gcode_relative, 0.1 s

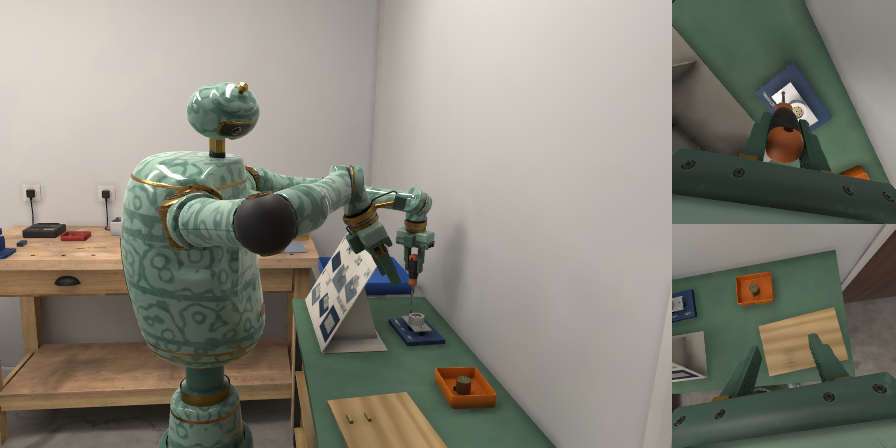R 438 -200 354, 46 12 -88, 25 -97 0, 59. L 565 361 201, 3 5 -100, 80 -59 0, 32. Base. Camera 343 -1260 686, -2 98 -21, 100 2 4

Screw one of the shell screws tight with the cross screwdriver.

T2 G91 G1 X-0.1 Y0.4 Z-0.3 A-0.2 B0.1 C-5.9 S0.0
